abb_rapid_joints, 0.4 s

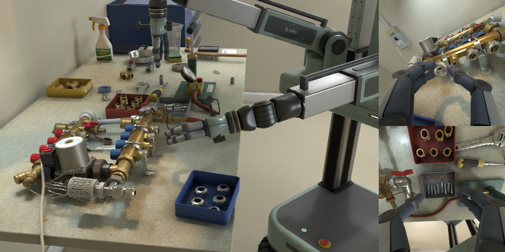R joints 26 109 235 0 -110 109, 605 -439 953, -1 0 -100, -71 -71 0, 70, tips 0 -44 144, 12 43 145, -12 43 145. L joints -11 84 158 69 -23 -15, 816 -63 867, 82 -52 -23, -56 -65 -52, 24, tips 0 21 145, 12 -20 146, -12 -20 146. Torso joints 472. Camera 1353 737 1361, -54 -73 -43, -80 60 -1
T_ROB_R: MoveAbsJ [25.8,109.2,234.6,-0.1,-109.7,109.2], vmax, fine, tool0;
T_ROB_R: g_MoveTo 70.1;
T_ROB_R: Set_thumb [0.0,-44.1,144.0];
T_ROB_R: Set_index [11.5,43.3,145.1];
T_ROB_R: Set_middle [-11.5,42.8,145.3];
T_ROB_L: MoveAbsJ [-10.6,84.3,157.9,69.2,-22.8,-14.7], vmax, fine, tool0;
T_ROB_L: g_MoveTo 24.5;
T_ROB_L: Set_thumb [0.0,21.4,145.1];
T_ROB_L: Set_index [11.5,-20.4,145.9];
T_ROB_L: Set_middle [-11.5,-20.0,146.3];
Set_torso [472.1];

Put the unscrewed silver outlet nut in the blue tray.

T_ROB_R: g_MoveTo 69.8;
T_ROB_R: Set_thumb [0.0,-44.3,144.0];
T_ROB_R: Set_index [11.5,43.4,145.3];
T_ROB_R: Set_middle [-11.5,42.5,145.4];
T_ROB_L: MoveAbsJ [-11.4,88.0,148.4,30.1,-25.3,38.9], vmax, fine, tool0;
T_ROB_L: g_MoveTo 9.3;
T_ROB_L: Set_thumb [0.0,13.6,142.1];
T_ROB_L: Set_index [11.5,-14.3,143.9];
T_ROB_L: Set_middle [-11.5,-13.0,144.3];
